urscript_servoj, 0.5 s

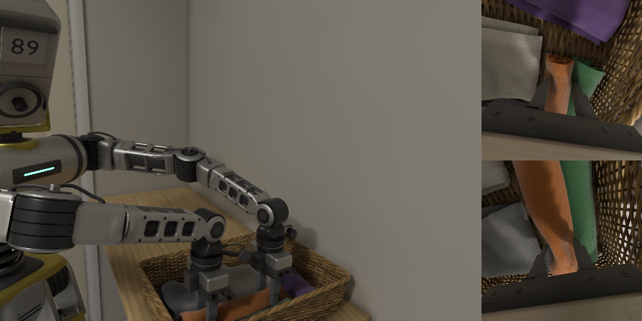R joints 90 -3 -109 60 -81 74 13, 497 44 55, 1 -2 -100, 75 -66 2, 40. L joints 88 14 -109 42 104 -75 -105, 606 170 54, 1 -1 -100, 76 -65 2, 40. Torso joints 442. Base. Camera 738 -522 532, -29 93 -21, 95 30 4
servoj([1.5750, -0.0527, -1.9012, 1.0512, -1.4185, 1.2959, 0.2354]) # right
rq_move(163) # right
servoj([1.5369, 0.2519, -1.9040, 0.7277, 1.8157, -1.3021, -1.8337]) # left
rq_move(163) # left
set_torso([0.442])
set_base([0.000, 0.000, 0.0000])

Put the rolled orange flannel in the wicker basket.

servoj([1.6191, -0.0595, -1.9073, 1.0816, -1.4336, 1.3205, 0.2699]) # right
servoj([1.5716, 0.3082, -1.8828, 0.8231, 1.8068, -1.2764, -1.7974]) # left
set_base([0.000, 0.000, 0.0001])
